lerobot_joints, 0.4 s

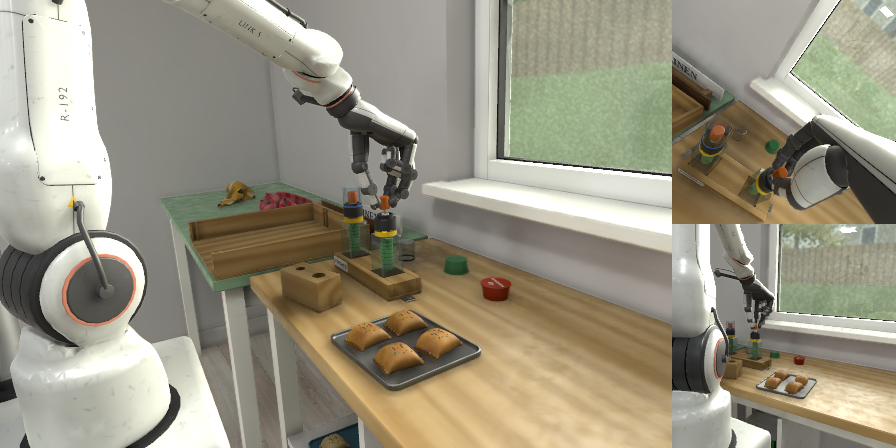R joints -28 0 112 -39 43 33, 579 223 1009, 1 -1 -100, 100 1 1, 10, tips 22 51 176, 34 81 178, 9 82 177, -14 61 80, -31 59 72. Torso joints 440. Base. Camera 128 -556 1192, 39 88 -25, 90 -42 -7
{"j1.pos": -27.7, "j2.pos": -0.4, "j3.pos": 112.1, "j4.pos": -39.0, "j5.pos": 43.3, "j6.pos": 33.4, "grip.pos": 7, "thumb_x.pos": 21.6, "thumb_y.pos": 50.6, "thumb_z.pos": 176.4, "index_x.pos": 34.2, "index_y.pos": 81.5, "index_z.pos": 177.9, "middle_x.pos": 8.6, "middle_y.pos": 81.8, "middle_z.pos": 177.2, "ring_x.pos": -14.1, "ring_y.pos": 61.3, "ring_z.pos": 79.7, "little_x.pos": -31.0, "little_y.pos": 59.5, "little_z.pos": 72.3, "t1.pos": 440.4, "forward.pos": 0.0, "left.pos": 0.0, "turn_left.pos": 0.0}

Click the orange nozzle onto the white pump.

{"j1.pos": -27.7, "j2.pos": 0.1, "j3.pos": 113.1, "j4.pos": -39.4, "j5.pos": 41.8, "j6.pos": 34.9, "grip.pos": 0, "thumb_x.pos": 25.9, "thumb_y.pos": 85.0, "thumb_z.pos": 162.3, "index_x.pos": 29.8, "index_y.pos": 62.5, "index_z.pos": 170.4, "middle_x.pos": 7.8, "middle_y.pos": 66.1, "middle_z.pos": 169.8, "ring_x.pos": -14.3, "ring_y.pos": 61.7, "ring_z.pos": 79.4, "little_x.pos": -30.3, "little_y.pos": 58.7, "little_z.pos": 72.8, "t1.pos": 440.3, "forward.pos": -0.2, "left.pos": -0.1, "turn_left.pos": 0.0}
